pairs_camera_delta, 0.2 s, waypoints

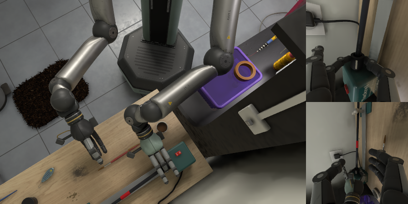R -193 193 857, 47 85 22, -25 -11 96, 59, tips 0 -39 145, 23 37 146, 0 38 146, -23 38 147. L 41 243 906, 45 84 30, -26 -20 94, 27, tips 0 24 145, 23 -86 142, 0 -21 146, -23 -89 140. Camera 1011, 1 -26 -97

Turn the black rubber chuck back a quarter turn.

R: position x=+0 y=+0 z=+0 grip=+1 thumb thumb_x=+0 thumb_y=+0 thumb_z=+0 index index_x=+0 index_y=+0 index_z=+0 middle middle_x=+0 middle_y=+0 middle_z=+0 ring ring_x=+0 ring_y=+0 ring_z=+0 | L: position x=+0 y=-1 z=-1 grip=-15 thumb thumb_x=+0 thumb_y=-30 thumb_z=-13 index index_x=+0 index_y=+2 index_z=+1 middle middle_x=+0 middle_y=+40 middle_z=-23 ring ring_x=+0 ring_y=+3 ring_z=+2
